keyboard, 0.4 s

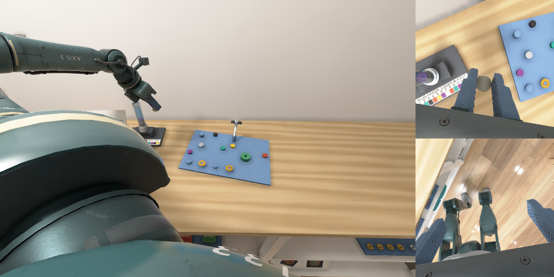R 377 160 19, 0 100 0, 69 0 -72, 110. L -200 343 570, 32 88 35, 76 -1 -65, 21. Base. Head 46 42. Camera 556, 0 67 74, 100 0 0

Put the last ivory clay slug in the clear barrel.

L> a86 r5 w23 q10 x8
